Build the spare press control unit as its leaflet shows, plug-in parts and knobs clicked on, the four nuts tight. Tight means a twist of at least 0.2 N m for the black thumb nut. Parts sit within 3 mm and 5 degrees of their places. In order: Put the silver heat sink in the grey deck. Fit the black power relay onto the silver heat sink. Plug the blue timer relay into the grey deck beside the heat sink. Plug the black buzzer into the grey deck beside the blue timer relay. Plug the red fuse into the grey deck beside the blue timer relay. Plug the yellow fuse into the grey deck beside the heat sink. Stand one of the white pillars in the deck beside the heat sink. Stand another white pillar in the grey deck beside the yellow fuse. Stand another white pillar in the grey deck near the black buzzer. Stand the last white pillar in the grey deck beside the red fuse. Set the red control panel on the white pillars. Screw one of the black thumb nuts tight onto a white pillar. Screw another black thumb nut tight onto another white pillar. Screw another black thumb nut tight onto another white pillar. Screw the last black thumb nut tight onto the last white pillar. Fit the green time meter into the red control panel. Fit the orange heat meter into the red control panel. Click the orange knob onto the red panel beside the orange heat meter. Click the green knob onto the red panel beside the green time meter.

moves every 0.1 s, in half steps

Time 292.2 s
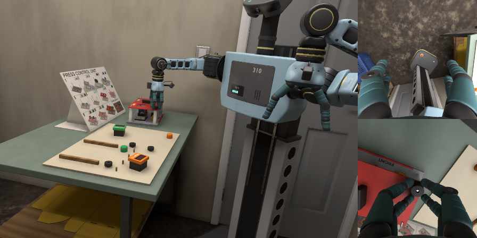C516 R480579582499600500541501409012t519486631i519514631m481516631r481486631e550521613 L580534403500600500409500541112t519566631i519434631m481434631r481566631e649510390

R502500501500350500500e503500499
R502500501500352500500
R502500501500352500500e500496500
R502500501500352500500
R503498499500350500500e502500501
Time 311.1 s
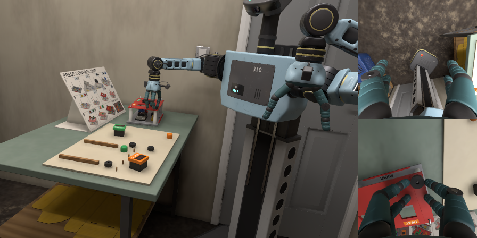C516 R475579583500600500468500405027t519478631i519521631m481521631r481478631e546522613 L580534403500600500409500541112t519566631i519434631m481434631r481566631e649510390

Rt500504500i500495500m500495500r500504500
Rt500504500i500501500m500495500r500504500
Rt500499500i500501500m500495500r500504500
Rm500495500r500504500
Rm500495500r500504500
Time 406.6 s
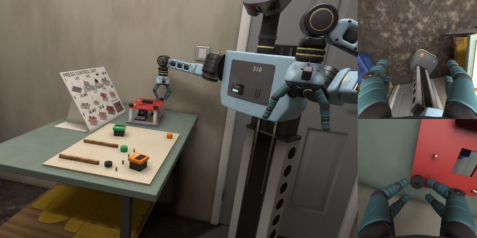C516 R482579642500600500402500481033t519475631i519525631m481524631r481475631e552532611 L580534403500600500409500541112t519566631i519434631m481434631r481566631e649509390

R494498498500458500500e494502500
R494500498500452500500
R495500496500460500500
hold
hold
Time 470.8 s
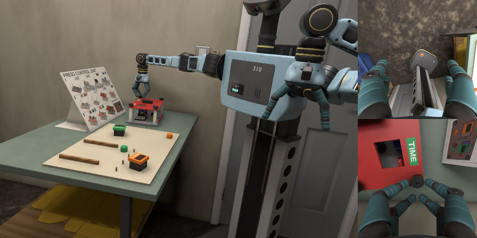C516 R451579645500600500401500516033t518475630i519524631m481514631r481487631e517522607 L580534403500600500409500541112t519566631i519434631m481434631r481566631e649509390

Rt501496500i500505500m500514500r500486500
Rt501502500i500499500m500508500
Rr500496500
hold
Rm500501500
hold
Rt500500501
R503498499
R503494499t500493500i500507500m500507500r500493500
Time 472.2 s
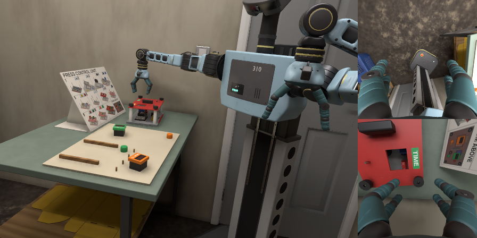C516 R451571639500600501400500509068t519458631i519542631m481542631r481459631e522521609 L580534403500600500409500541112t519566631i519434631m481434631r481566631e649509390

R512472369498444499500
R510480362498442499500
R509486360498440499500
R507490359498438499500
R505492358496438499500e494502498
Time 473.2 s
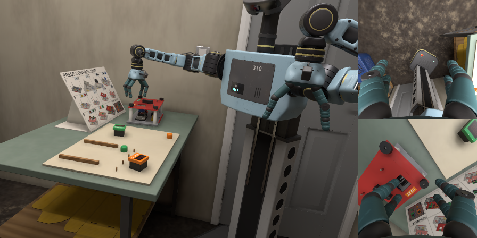C516 R452566582500600502429501429069t519457631i519542631m481542631r481458631e523521609 L580534403500600500409500541112t519566631i519434631m481434631r481566631e649509390

R490510360496436499500
R487516361496434499500
R486522363498434499500
R484530364498436499500
R483540368498438499500
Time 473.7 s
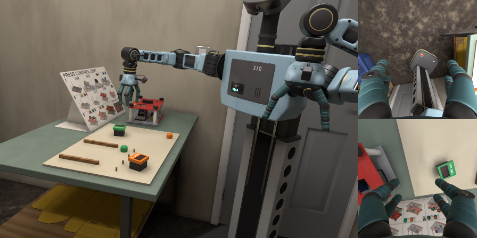C516 R449570553500600501469501405069t519457631i519542631m481542631r481458631e507518601 L580534403500600500409500541112t519566631i519434631m481434631r481566631e649509390

R481552378497442501500
R481562391497448501500
R486564422497462501500
R493558451497476501500
R499538478497488501500
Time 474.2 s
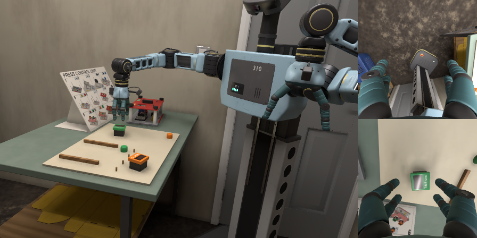C516 R445582532501600501502501400069t519457631i519542631m481542631r481458631e494517590 L580534402500600500409500541112t519566631i519434631m481434631r481566631e649509390

hold
R501504498
hold
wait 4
R502500501
hold
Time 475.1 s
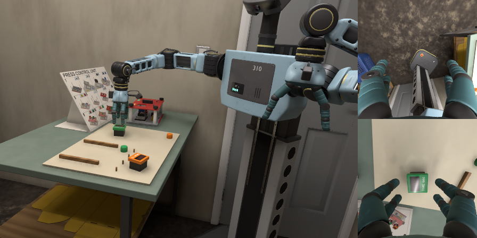C516 R445585531500600500505500400069t519457631i519542631m481542631r481458631e493518589 L580534403500600500409500541112t519566631i519434631m481434631r481566631e649509390

hold
R499518502
R499536502
R499548502500498500500
R500546500
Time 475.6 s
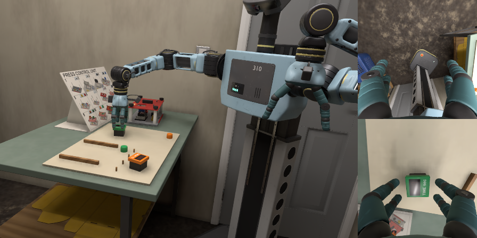C516 R444590531500600500505500400069t519457631i519542631m481542631r481458631e493518588 L580534402500600500409500541112t519566631i519434631m481434631r481566631e649509390

R500532500
hold
hold
hold
hold
Rt500512500i500488500m500488500r500512500
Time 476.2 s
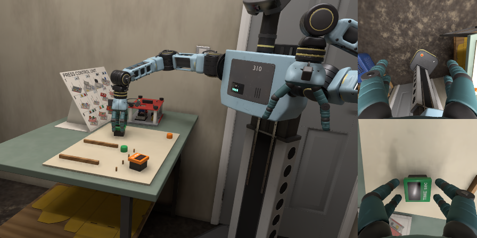C516 R444594531500600500506500400068t519458631i519542631m481542631r481458631e492519587 L580534402500600500409500541112t519566631i519434631m481434631r481566631e649509390

hold
Rt500501500i500498500m500498500r500502500
Rt500508499i500486498m500487498r500514498
Rt500518496i500473493m500473493r500527493
Rt500528491i500459484m500459484r500540484
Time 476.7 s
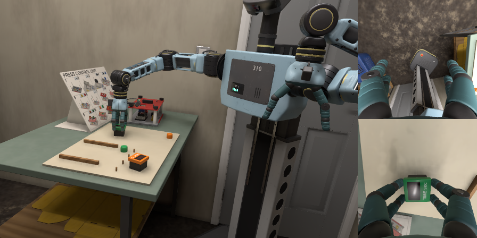C516 R444594531500600500506500400047t519468631i519532631m481532631r481469631e492519587 L580534402500600500409500541112t519566631i519434631m481434631r481566631e649509390

Rt500525492i500462485m500462485r500538485
Rt500521494i500467488m500467488r500533488
R502492501t500517496i500471491m500471491r500528491
R502482501t500515497i500474493m500474493r500525493
R502472501t500514497i500476493m500476493r500523493
R502466501t500513497i500477494m500477494r500522494
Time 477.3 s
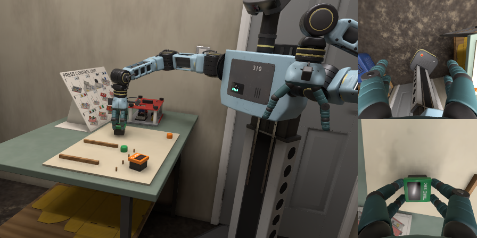C516 R444592531500600500506500400047t519469631i519532631m481532631r481469631e492519588 L580534402500600500409500541112t519566631i519434631m481434631r481566631e649509390

R502464501i500478494m500478494
R502464501t500512498i500478495r500521495
R502470501m500478495
hold
hold
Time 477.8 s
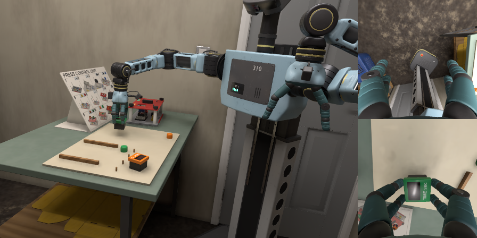C516 R444586531500600500506500400047t519468631i519532631m481532631r481469631e493518589 L580534402500600500409500541112t519566631i519434631m481434631r481566631e649509390

R502496501
hold
hold
R506482515500494500500
R508462532500486500500
R512438559500474500500
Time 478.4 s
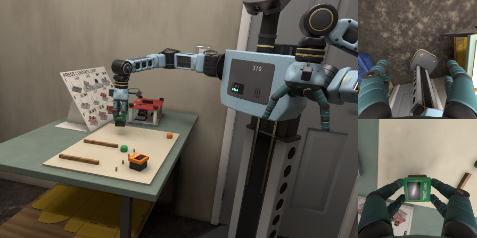C516 R445582534500600500510500401047t519468631i519532631m481532631r481469631e494517590 L580534402500600500409500541112t519566631i519434631m481434631r481566631e649509390

R516424579500466500500
R517416594500460500500e558506553
R520416604500456500500e562510548
R520424610500452500500e563516544
R522432617503448499500e561516537
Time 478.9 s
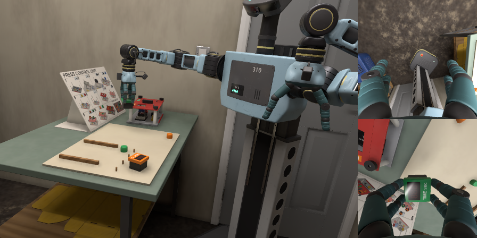C516 R448565554499600499540499408047t519468631i519532631m481532631r481469631e507518601 L580534403500600500409500541112t519566631i519434631m481434631r481566631e649510390

R522444623503446499500
R525456628503444499500
R526474631501444498500
R526486633501442498500e568498529
R525496635503442499500e565482526
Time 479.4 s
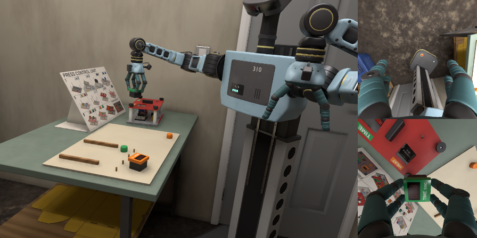C516 R453558581500600499574499432047t519468631i519532631m481532631r481469631e521521608 L580534403500600500409500541112t519566631i519434631m481434631r481566631e649510390

R524500637502440501500
R526502637502440501500
R527506635502440501500
R527512635502442501500e540480507
R526518633502442501500
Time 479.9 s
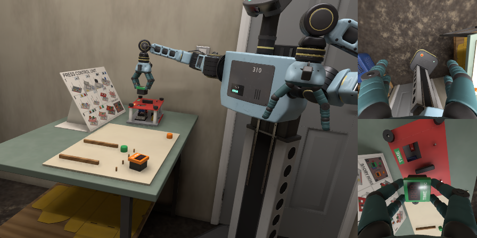C516 R458560610500600499595499470047t519468631i519532631m481532631r481469631e532518612 L580534403500600500409500541112t519566631i519434631m481434631r481566631e649510390

R524530619504448501500
R520544599504458501500
R513554563504474501500
R506554532502486501500
R503538509
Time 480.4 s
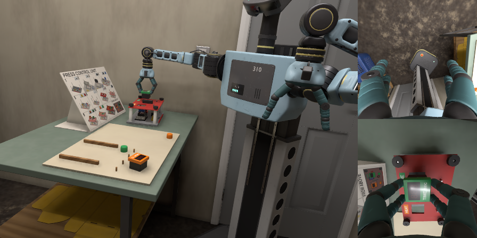C516 R461570626501600499600499493047t519468631i519532631m481532631r481469631e536517612 L580534403500600500409500541112t519566631i519434631m481434631r481566631e649509390

hold
hold
hold
hold
R503500497508502507500
R506502496513502513500e530504506
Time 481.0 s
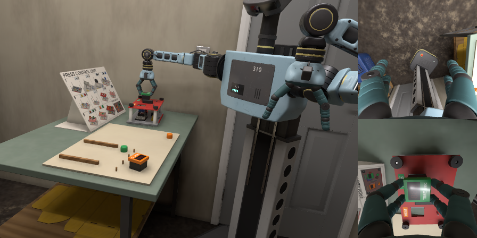C516 R461571626500600501600500493047t519468631i519532631m481532631r481469631e536517612 L580534403500600500409500541112t519566631i519434631m481434631r481566631e649509390

R506504494515502513500
R506504496510500509500
R504504495
R503506497
R503504497
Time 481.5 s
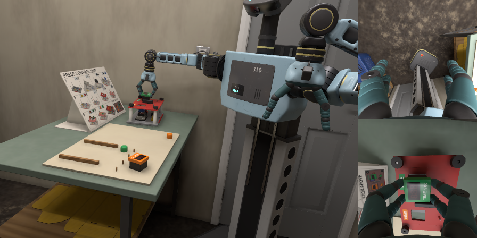C516 R461572625493599508599507493047t519468631i519532631m481532631r481469631e541518613 L580534403500600500409500541112t519566631i519434631m481434631r481566631e649510390

R505502497498500499500
R502500501494500494500
R499502504489500490500
R496506505487500487500
R496510505490500491500
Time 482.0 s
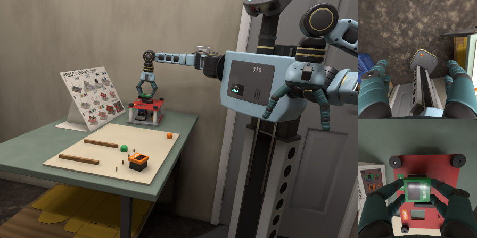C516 R461573625498600503600502493047t519468631i519532631m481532631r481468631e538518613 L580534403500600500409500541112t519566631i519434631m481434631r481566631e649510390

hold
hold
hold
hold
hold
R502514501
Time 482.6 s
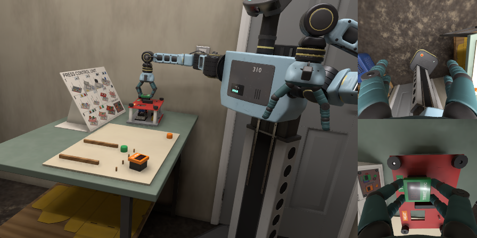C516 R461574626500600500600500493047t519468631i519532631m481532631r481468631e536518612 L580534403500600500409500541112t519566631i519434631m481434631r481566631e649510390

R502528501e503510499
R503532499e500510500
R503526499e498512499
hold
hold
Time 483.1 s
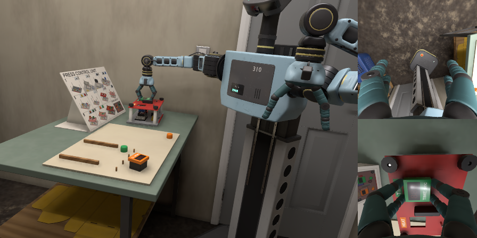C516 R461580626500600500600500493047t519468631i519532631m481532631r481468631e536520612 L580534403500600500409500541112t519566631i519434631m481434631r481566631e649509390

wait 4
R502500501t500506499i500489498m500489498r500511498
Rt500499500i500499500m500499500r500499500
Rt500498500i500502500m500502500r500498500
Rt500496500i500504500m500504500r500496500
Rt500493500i500509500m500509500r500492500
Rt500493500m500510500r500491500
